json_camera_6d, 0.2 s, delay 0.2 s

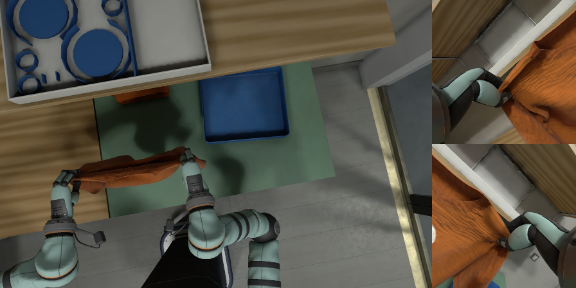R -73 33 724, -18 -45 87, -9 -88 -47, 0, tips 12 38 103, 19 43 105, 7 45 106. L -345 81 717, -4 -48 88, 19 86 48, 0, tips 16 -38 102, 19 -49 106, 7 -44 104. Base. Camera 1244, 0 -11 -99
{"right": {"position": [-0.073, 0.033, 0.724], "rotation": [-0.980, 0.163, -0.116, -0.090, -0.878, -0.471], "gripper": 0.000, "thumb": [0.012, 0.038, 0.103], "index": [0.019, 0.043, 0.105], "middle": [0.007, 0.045, 0.106]}, "left": {"position": [-0.345, 0.081, 0.717], "rotation": [0.980, -0.188, -0.061, 0.194, 0.856, 0.479], "gripper": 0.000, "thumb": [0.016, -0.038, 0.102], "index": [0.019, -0.049, 0.106], "middle": [0.007, -0.044, 0.104]}, "base": [0.000, 0.000, 0.000]}

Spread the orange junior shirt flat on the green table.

{"right": {"position": [-0.073, 0.033, 0.724], "rotation": [-0.980, 0.163, -0.115, -0.090, -0.878, -0.471], "gripper": 0.000, "thumb": [0.017, 0.067, 0.084], "index": [0.015, 0.022, 0.092], "middle": [0.004, 0.033, 0.099]}, "left": {"position": [-0.346, 0.081, 0.717], "rotation": [0.980, -0.189, -0.061, 0.195, 0.856, 0.478], "gripper": 0.000, "thumb": [0.018, -0.065, 0.085], "index": [0.016, -0.024, 0.092], "middle": [0.005, -0.035, 0.099]}, "base": [0.000, 0.000, 0.000]}
